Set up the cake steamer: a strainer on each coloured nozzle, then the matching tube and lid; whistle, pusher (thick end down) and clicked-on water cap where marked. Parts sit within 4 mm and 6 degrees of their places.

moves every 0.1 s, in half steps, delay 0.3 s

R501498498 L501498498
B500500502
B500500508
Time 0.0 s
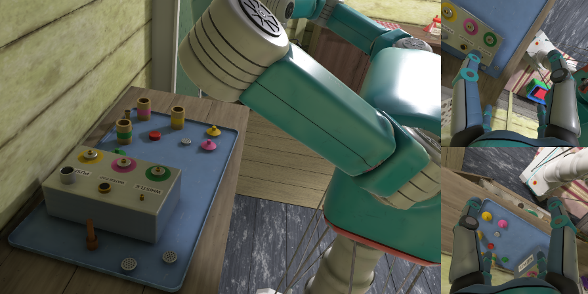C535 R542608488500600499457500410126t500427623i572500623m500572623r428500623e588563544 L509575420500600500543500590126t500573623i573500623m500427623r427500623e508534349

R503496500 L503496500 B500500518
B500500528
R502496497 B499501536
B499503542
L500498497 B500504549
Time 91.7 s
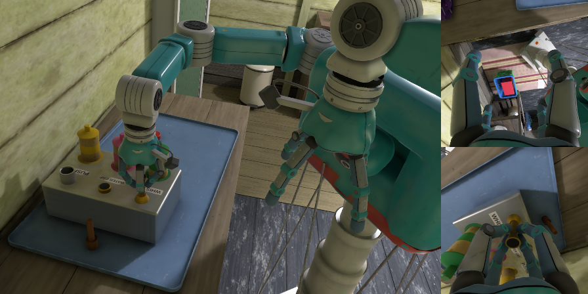C535 R472633401500600502401500486014t500485623i513500623m500511623r486500623e493576469 L541575343500600500456500590126t500573623i573500623m500427623r427500623e596534298

R500458500498500499500t500495500
R488450503
R473448502497500500500
R469454501497500500500
R470464500
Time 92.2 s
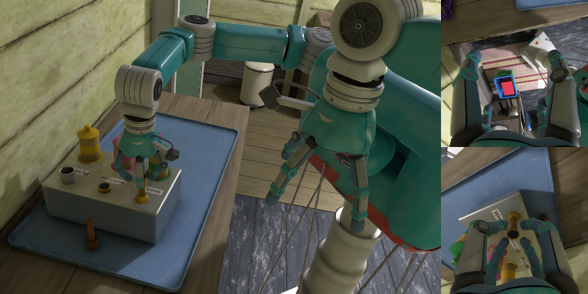C535 R471625401500600502401500486034t500476623i523500623m500524623r477500623e493572469 L541575343500600500456500590126t500573623i573500623m500427623r427500623e596534297

R483478500
hold
hold
B500500501
B500500511
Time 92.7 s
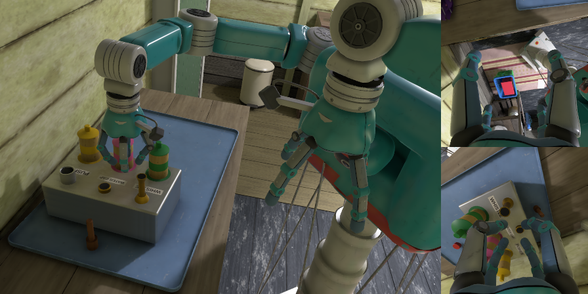C535 R465618401500600501401500486035t500476623i524500623m500524623r476500624e493569467 L541575343500600500456500590126t500573623i573500623m500427623r427500623e596534297

B499500528
R503496500 B499500545
R504494498 L506496499 B499502553
B498504550
R498500499 L498500499 B499506541
B500508524
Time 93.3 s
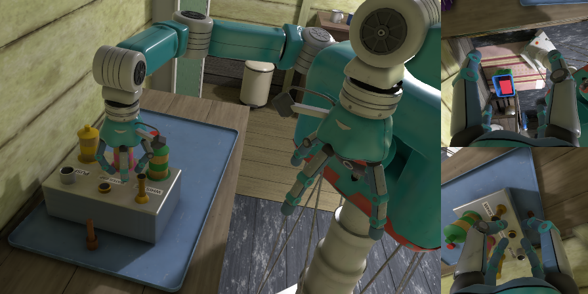C535 R467618388500600500403500476035t500476623i524500623m500524623r476500624e488568455 L549574338500600500448500585126t500573623i573500623m500427623r427500623e610534298

hold
R498498506 L499498504
hold
hold
hold
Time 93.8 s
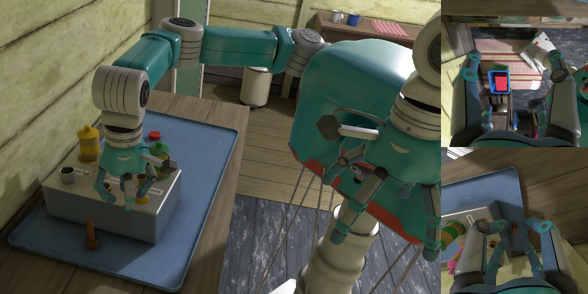C535 R471618375500600501406500467035t500476623i524500623m500524623r476500624e486568446 L557575332500600500440500580126t500573623i573500623m500427623r427500623e619534299

hold
hold
hold
R499500502 B500500500
R487514508500498500500
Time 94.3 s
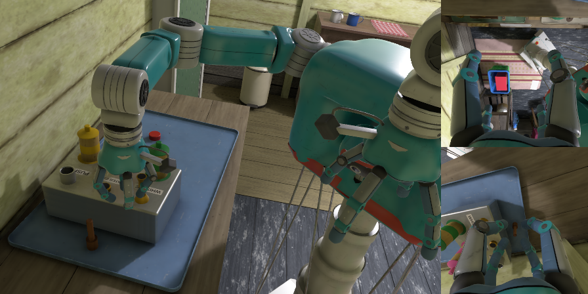C535 R470618375500600501406500467035t500476623i524500623m500524623r476500624e486569446 L557575333500600500440500580126t500573623i573500623m500427623r427500623e619534299

R472530514500494500500
R453550522500488500500
R438564528500482500500
R434572530500478500500
R437570530499480502500
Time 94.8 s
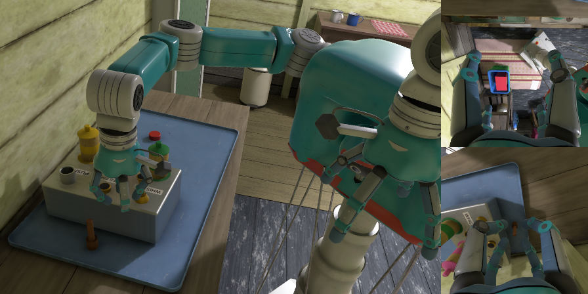C535 R466623377500600501407500464035t500476623i524500623m500524623r476500624e485572447 L557575333500600500440500580126t500573623i573500623m500427623r427500623e619534299

R448556526499486502500
R464536518499490502500
R483518510
hold
R502496501500500500500
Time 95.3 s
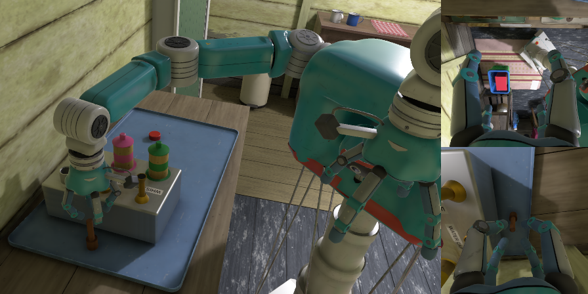C535 R449641385500600500414500449035t500476623i524500623m500524623r476500624e485582447 L557575333500600500440500580126t500573623i573500623m500427623r427500623e619534299

hold
hold
hold
R502510501t500505500i495500500m500494500r506500500
R502524504
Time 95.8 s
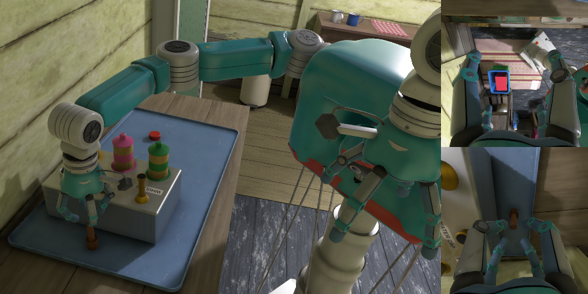C535 R448643385500600500415500448035t500476623i524500623m500524623r476500624e485582447 L557575333500600500440500580126t500573623i573500623m500427623r427500623e619534299

R502530504t500505500i495500500m500494500r506500500
R500528503t500505500i495500500m500494500r506500500
R502520501t500505500i495500500m500494500r506500500
R502510501t500505500i495500500m500494500r506500500
R502502501t500505500i494500500m500494499r507500499
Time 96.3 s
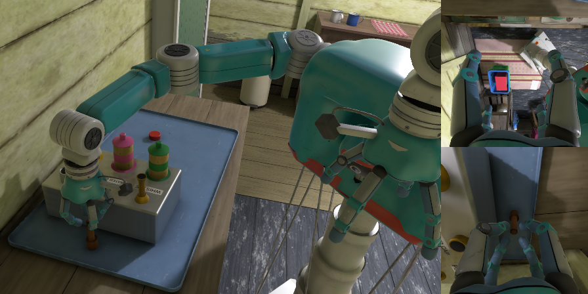C535 R448648386500600500415500448024t500481623i519500623m500519624r482500624e486586447 L557575333500600500440500580126t500573623i573500623m500427623r427500623e619534299

R502500501t500505500i494500500m500494499r507500499
Rt500505500i494500500m500494500r506500500
Rt500502499i496500498m500497498r503500498
Rt500506496i490500494m500491494r510500494
Rt500510493i484500490m500485490r516500489
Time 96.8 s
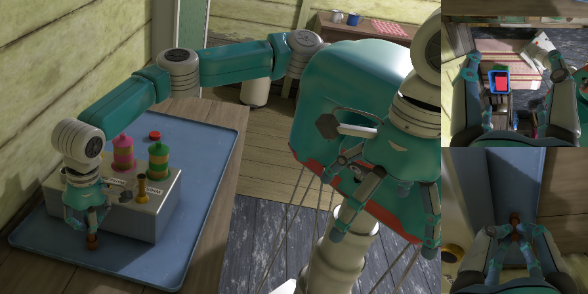C535 R448651386500600500415500448010t500488624i513500624m500512624r489500624e486587447 L557575333500600500440500580126t500573623i573500623m500427623r427500623e619534299

R502490501t500511493i483500489m500484490r517500489
R502480501i483500490r516500490
R500464503
R498450506t500510495i484500491e494470508
R494430511e492458511
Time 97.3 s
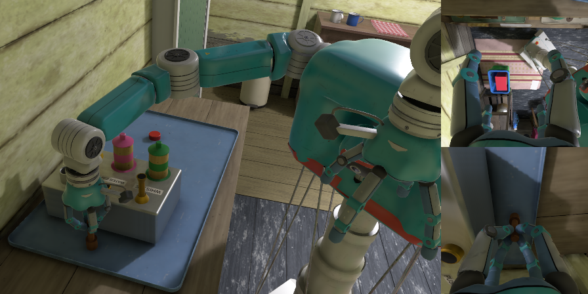C535 R448650386500600500415500448008t500489622i512500623m500510622r491500623e486586447 L557575333500600500440500580126t500573623i573500623m500427623r427500623e619534299

R490412517
R481402528
R471398541
R465414553
R458430561
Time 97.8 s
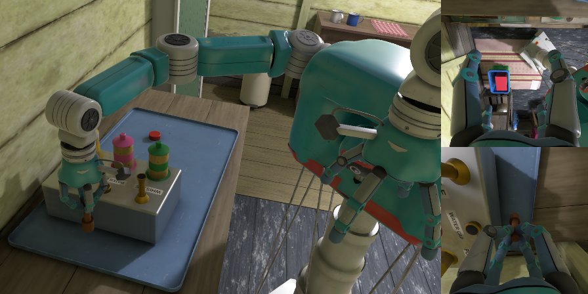C535 R446636388500600500415500448008t500489623i512500623m500510622r491500623e484578450 L557575333500600500440500580126t500573623i573500623m500427623r427500623e619534299

R455454566
R455474566
R462494557
R474506541
R486506522
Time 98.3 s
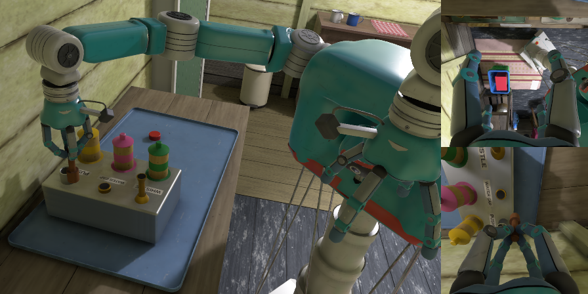C535 R434614404500600500415500448008t500489623i512500623m500510622r491500623e483568458 L557575333500600500440500580126t500573623i573500623m500427623r427500623e619534299

R497500508500500500500
hold
hold
hold
R499506502500500497500
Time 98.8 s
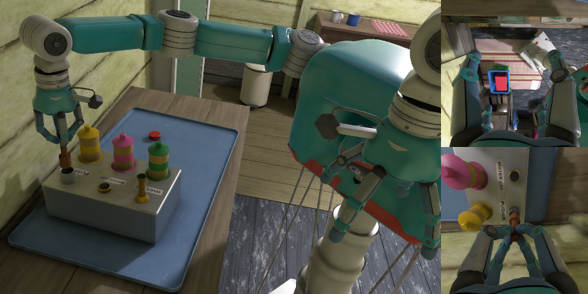C535 R429615411500600500415500448008t500489623i512500623m500510622r491500623e482569460 L557575333500600500440500580126t500573623i573500623m500427623r427500623e619534299

R498514503498500493500
R499516502
R499512502
R502512501
R502514501
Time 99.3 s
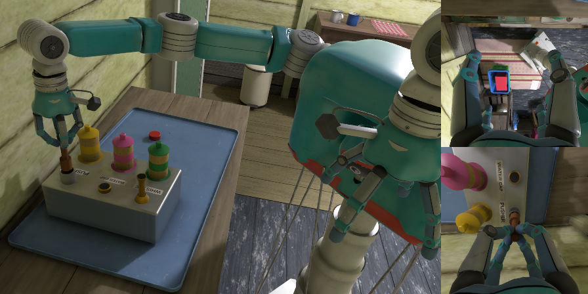C535 R429618411503600499415502448008t500489623i512500623m500510622r491500623e482570459 L557575333500600500440500580126t500573623i573500623m500427623r427500623e619534299

R502516501e500502500 Le498500499
R502518501
R502516501500500500500
R502516501
R502510501t500510494i483500490m500485492
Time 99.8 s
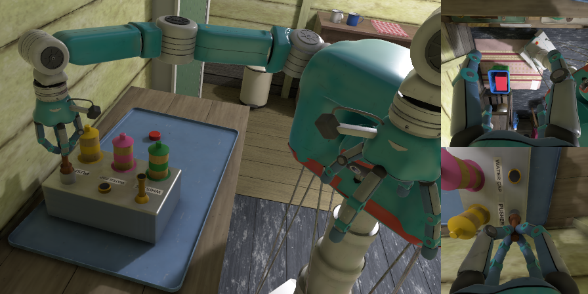C535 R428623411503600499415502448008t500489623i512500623m500510622r491500623e482572459 L557575333500600500440500580126t500573623i573500623m500427623r427500623e619534299

R502506501
hold
hold
hold
Rt500505498i491500496m500492497r508500496
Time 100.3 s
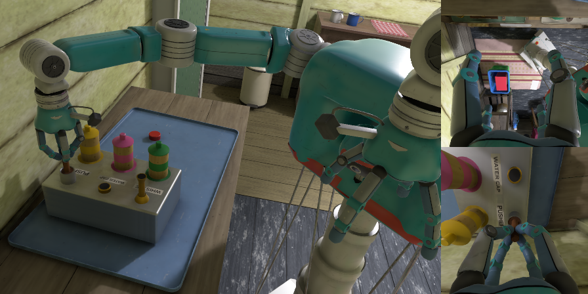C535 R429626412503600499415502448008t500489622i512500623m500510623r491500623e482573459 L557575333500600500440500580126t500573623i573500623m500427623r427500623e619534299

R502496501t500500501i499500500m500499500r501500500
Rt500498500i501500500m500501500r499500500
Rt500498499i503500499m500503499r498500499
R502496501t500497499i503500499m500504499r496500499
R502490501t500492500i508500500m500509500r490500500
R502472504t500484500i515500500m500516500r482500500
R506456512500500503500t500480501i520500501m500521501r478500501
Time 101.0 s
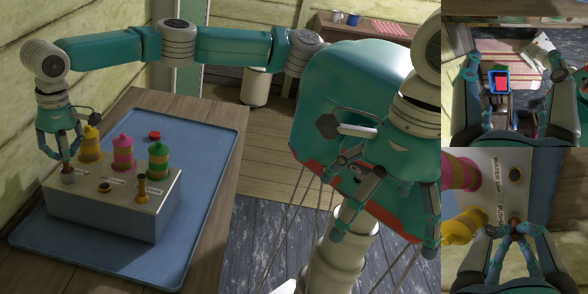C535 R429626411503600499415503448012t500487623i514500623m500513623r489500623e482573459 L557575333500600500440500580126t500573623i573500623m500427623r427500623e619534299

R516452532i516500500
R525452557500500503500t500491500
R534458584500500503500m500505500
R544466604500500503500i502500500
R550488613e525478629
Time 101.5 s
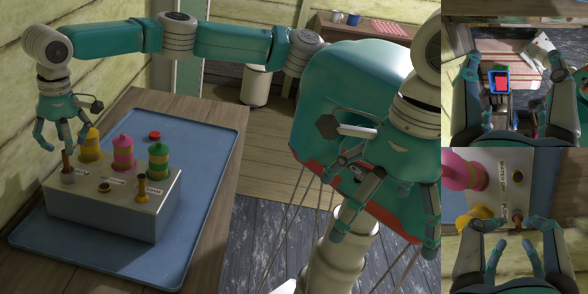C535 R431618416502600500415501448054t500466624i533500623m500533623r467500623e482568470 L557575333500600500440500580126t500573623i573500623m500427623r427500623e619534299

R550512616
R548538612
R546552605
R542562600
R542570597
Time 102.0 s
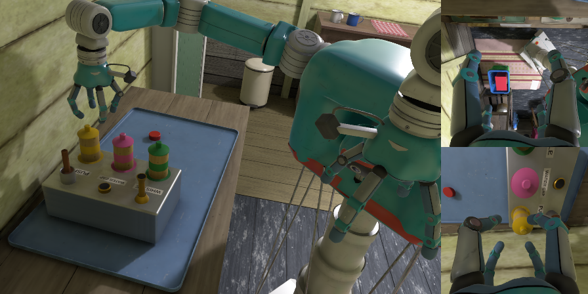C535 R441614442500600500415500448059t500464623i536500623m500536623r464500623e487564499 L557575333500600500440500580126t500573623i573500623m500427623r427500623e619534299

R541576594
R538578592
R537580591
R536580588
R538578586
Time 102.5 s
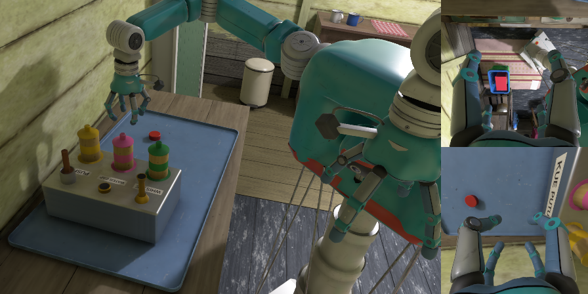C535 R454635472500600500415500448059t500464623i536500623m500536623r464500623e503561524 L557575333500600500440500580126t500573623i573500623m500427623r427500623e619534299

R535570579
R529556565
R518536546
R509518524
R504504508
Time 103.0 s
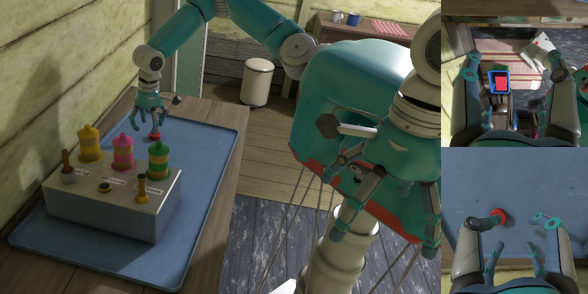C535 R463656495500600500415500448059t500464623i536500623m500536623r464500623e510559530 L557575333500600500440500580126t500573623i573500623m500427623r427500623e619534299

hold
hold
hold
R502506501t500505500i495500500m500495500r506500500
R503516502
R503522502t500505500i495500500m500495500
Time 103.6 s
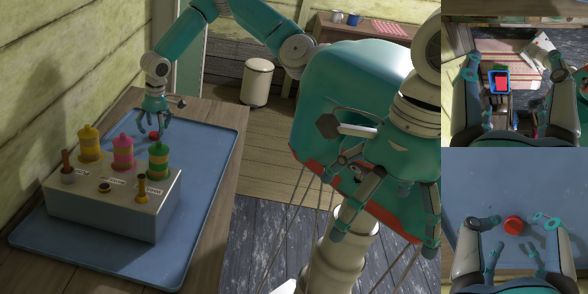C535 R465660499500600500415500448059t500464623i536500623m500536623r464500623e510559530 L557575333500600500440500580126t500573623i573500623m500427623r427500623e619534299

R502520501t500505500i495500500m500495500r506500500
R502514501t500505500i495500500m500495500r506500500
R500508500t500505500i495500500m500495500r506500500
Rt500505500i495500500m500495500r506500500
Rt500505500i495500500m500495500r506500500
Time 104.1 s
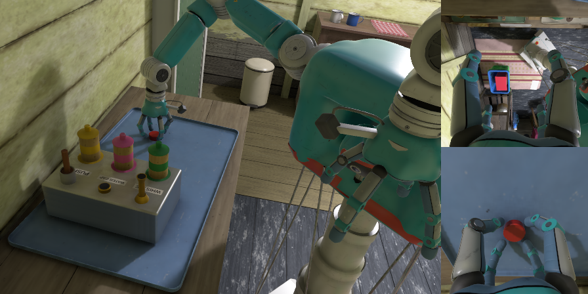C535 R465665500500600500415500448045t500471623i529500623m500529623r472500624e509561530 L557575333500600500440500580126t500573623i573500623m500427623r427500623e619534299

Rt500505500i495500500m500495500r506500500
Rt500501500i499500500m500494500r501500499
R502498501t500504498i492500497m500492497r509500496
R502498501t500513494i480500491m500481491r521500490
R502492501t500521489i470500483m500471483r530500482
R501482498t500522488i468500481m500470481r532500480
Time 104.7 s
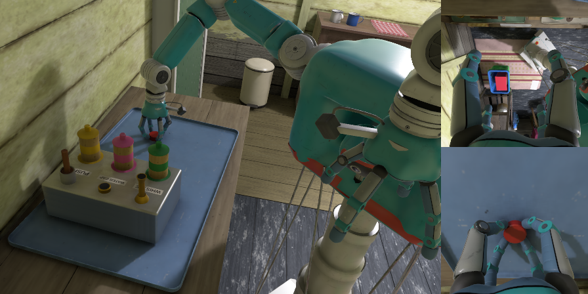C535 R465666500500600500415500448034t500476623i525500624m500524624r477500624e509562530 L557575333500600500440500580126t500573623i573500623m500427623r427500623e619534299

R500466490m500470482
R497450480r531500481
R495432461
R492420438
R490412424
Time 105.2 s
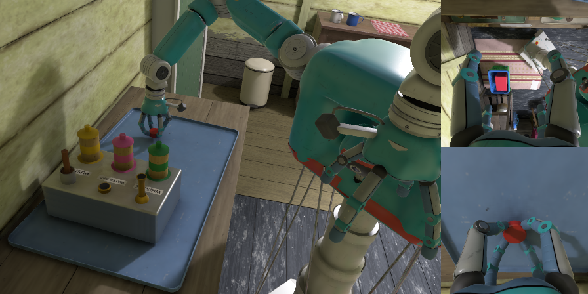C535 R465659497500600500415500448031t500478622i523500623m500522623r479500623e510559530 L557575333500600500440500580126t500573623i573500623m500427623r427500623e619534299

R487412418
R486414409
R486418406
R485420404e456514459
R485426401e448512446
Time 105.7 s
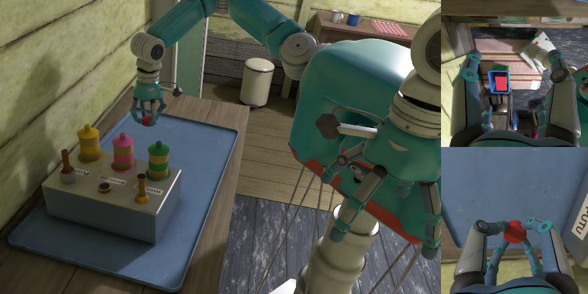C535 R462637477500600500415500448031t500478622i523500623m500522623r479500623e508558527 L557575333500600500440500580126t500573623i573500623m500427623r427500623e619534299

R486432396
R485440394
R482450388
R481460385
R483478387
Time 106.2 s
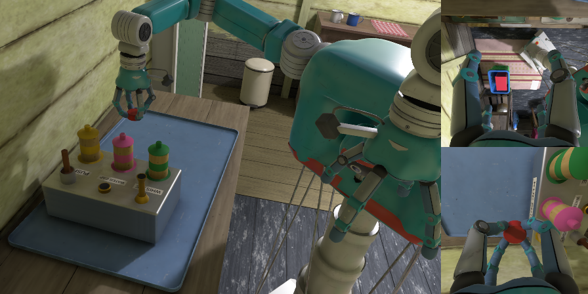C535 R458617449500600500415500448031t500478622i523500623m500522623r479500623e494562512 L557575333500600500440500580126t500573623i573500623m500427623r427500623e619534299

R485500394
R487528405
R487550418
R491570436e489532439
R493580452e495534454
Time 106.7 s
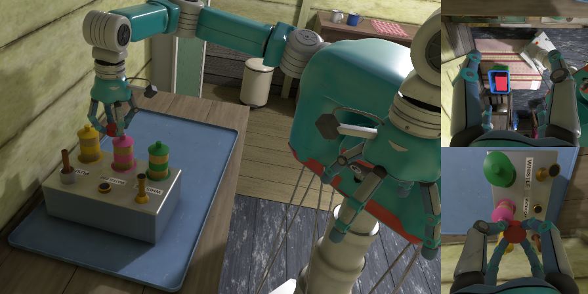C535 R453615418501600500415501448031t500478622i523500623m500522623r479500623e483568484 L557575333500600500440500580126t500573623i573500623m500427623r427500623e619534299

R496570469
R498556483
R499528494
R502506501
Ri469499482r531499482
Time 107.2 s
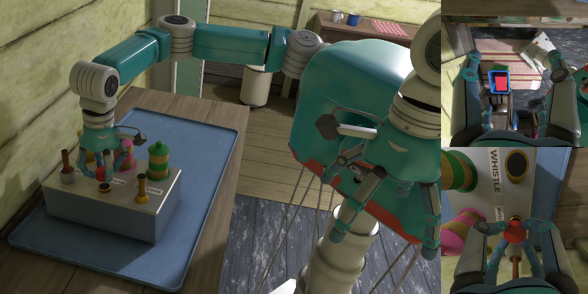C535 R451634406501600500415500448031t500478622i523500623m500522623r479500623e481577472 L557575333500600500440500580126t500573623i573500623m500427623r427500623e619534299

Ri469499482r531499482
Ri469499482r531499482
Ri469499481r531499481
Ri469499481r531499481
Ri469499481r531499481
R502498501i469499482r531499481
R500504503i469498482r531498481
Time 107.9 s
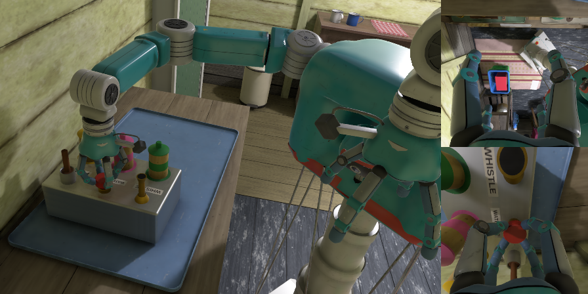C535 R451636406500600500415500448031t500478622i523500623m500522623r479500623e481577472 L557575333500600500440500580126t500573623i573500623m500427623r427500623e619534299

R501510506i469498482r531498481
R501510506i469498482r531498481
R500510503i469498482r531498481
R502510501i469498482r531498481
R503512500i469498482r531498481
R502510501i469498482r531498481
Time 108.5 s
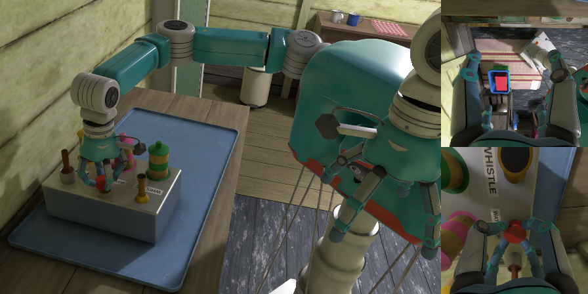C535 R451638407500600500415500448031t500478622i523500623m500522623r479500623e481579472 L557575333500600500440500580126t500573623i573500623m500427623r427500623e619534299

R502506501i469498482r531498481
Ri469498482r531498481
Ri469498482r531498481
Ri469498482r531498481
Ri469498482r531498481
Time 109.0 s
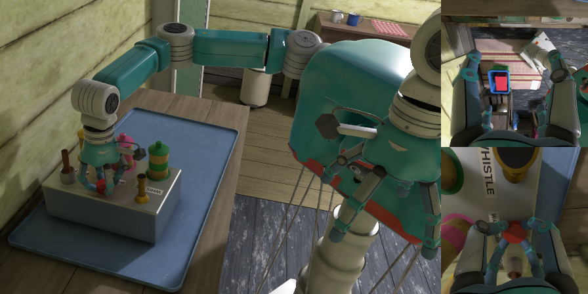C535 R451641407500600500415500448031t500478622i523500623m500522623r479500623e481580472 L557575333500600500440500580126t500573623i573500623m500427623r427500623e619534299

Ri469498482r531498481
Ri469498482r531498481
Ri469498482r531498482
R502506501i469498482r531498482
R502512501i469498482r531498481
R502518501i469498482r531498481
R502522501i469498482r531498481
R502526501i470498482r531498481
R500528503503500500500i470498482r531498481
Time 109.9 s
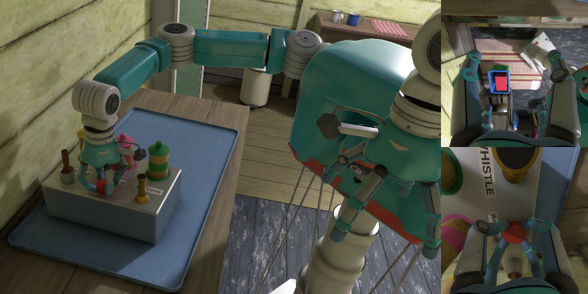C535 R451641406500600499415500448031t500478622i523500622m500522622r479500623e481580472 L557575333500600500440500580126t500573623i573500623m500427623r427500623e619534299

R502526501
hold
hold
R500516503t500515493i477500489m500478489r525500487
R500508503t500511496i483500494m500483493r519500492
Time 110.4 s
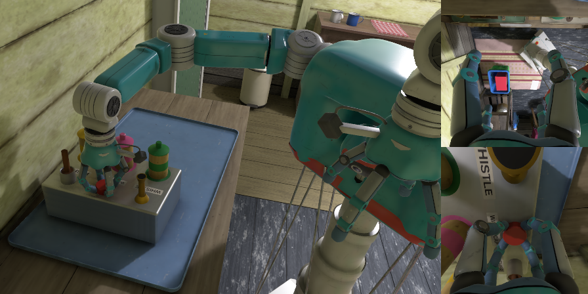C535 R451642406499600500415499448031t500478622i523500622m500522622r479500623e481581472 L557575333500600500440500580126t500573623i573500623m500427623r427500623e619534299

R500502503t500508497i487500496m500487495r515500494
R500496503t500506498i490500497m500490497r512500496
R502492501t500505498i491500497m500493497r509500496
R502490501t500504499i493500498m500494498r508500497
R500488503i494500498m500495498r507500497
R500486503t500503499i495500499m500495499r506500498
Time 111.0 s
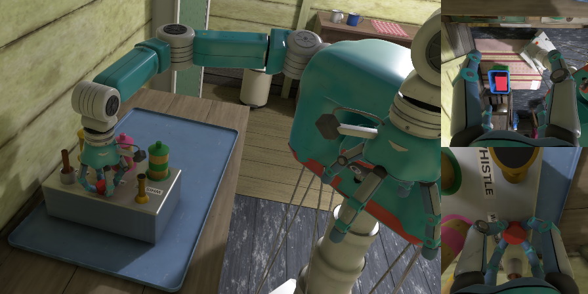C535 R451641406500600500415500448033t500477623i524500623m500523623r478500623e481580472 L557575333500600500440500580126t500573623i573500623m500427623r427500623e619534299

Rm500496499
Rt500502499i495500498r505500498
Ri495500498m500496498
R502492501r504500498
Rm500497499r503500499
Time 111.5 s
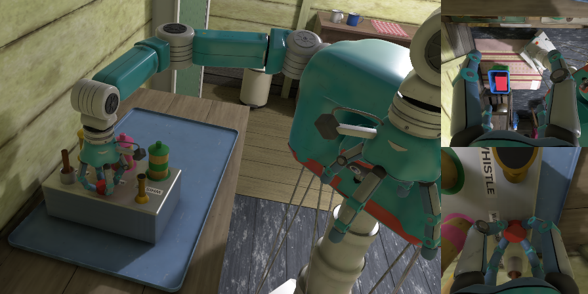C535 R451640407500600500415501448034t500476623i525500624m500524623r478500623e481580472 L557575333500600500440500580126t500573623i573500623m500427623r427500623e619534299

hold
Rt500501500i496500499m500498500r502500500
R502492501i499500500m500499500r501500500
R502492501t500499500i501500500m500501500r499500500
Rt500498500i502500500m500502500r498500500
Rt500496500i504500500m500504500r496500500
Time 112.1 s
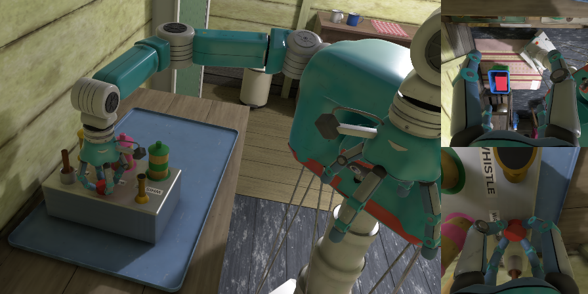C535 R451640406500600500415500448035t500476623i526500624m500524624r477500624e481580472 L557575333500600500440500580126t500573623i573500623m500427623r427500623e619534299

R502496501t500491500i509500500m500509500r489500500
R504490501t500488500i511500500m500512500r486500500
R508472499
R517454498
R539434495e500464510
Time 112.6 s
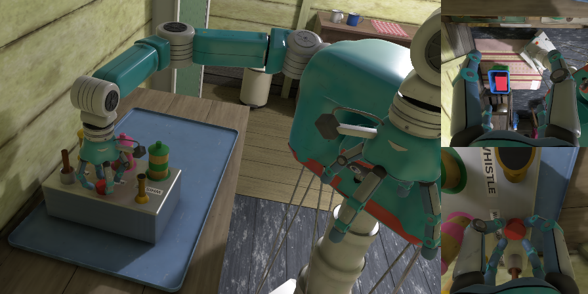C535 R451639407500600500415500448047t500470623i531500624m500530624r471500624e481579472 L557575333500600500440500580126t500573623i573500623m500427623r427500623e619534299

R563422490
R582420487
R596424485
R603432483
R606438483
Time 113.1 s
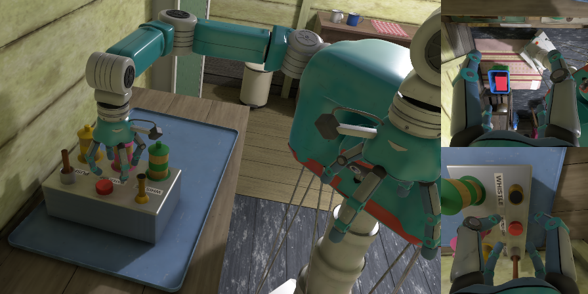C535 R464621404500600500415500448062t500462623i538500624m500538624r462500624e481570474 L557575333500600500440500580126t500573623i573500623m500427623r427500623e619534299

R606444483500500500500
R598452484
R578464486e505472474
R557476491e504480478
R531486496
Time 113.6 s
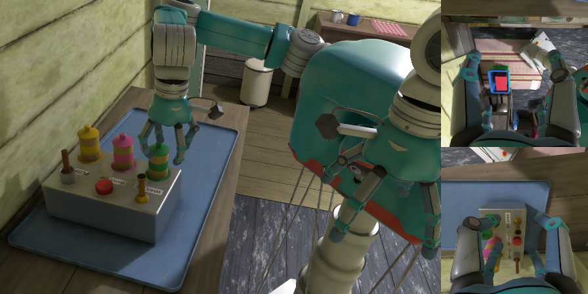C535 R492606400499600500415500448062t500462623i538500624m500538624r462500624e482563470 L557575333500600500440500580126t500573623i573500623m500427623r427500623e619534299

hold
hold
hold
hold
hold
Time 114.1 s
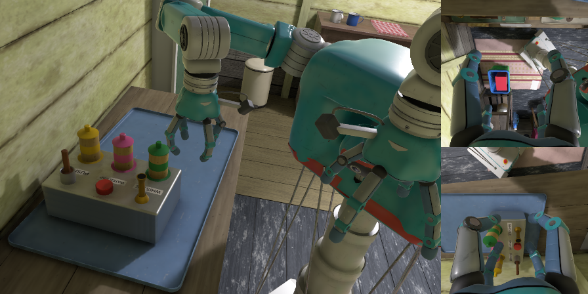C535 R499603398500600500415500448062t500462623i538500624m500538624r462500624e483560468 L557575333500600500440500580126t500573623i573500623m500427623r427500623e619534299

hold
hold
hold
hold
hold
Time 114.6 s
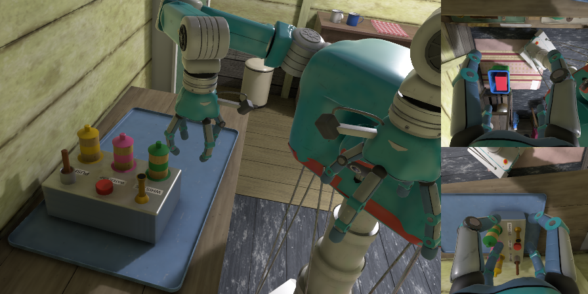C535 R499603398500600500415500448062t500462623i538500624m500538624r462500624e483560468 L557575333500600500440500580126t500573623i573500623m500427623r427500623e619534299

hold
hold
hold
hold
hold
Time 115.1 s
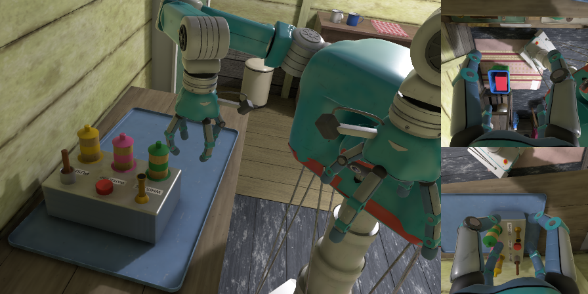C535 R499603398500600500415500448062t500462623i538500624m500538624r462500624e483560468 L557575333500600500440500580126t500573623i573500623m500427623r427500623e619534299

done
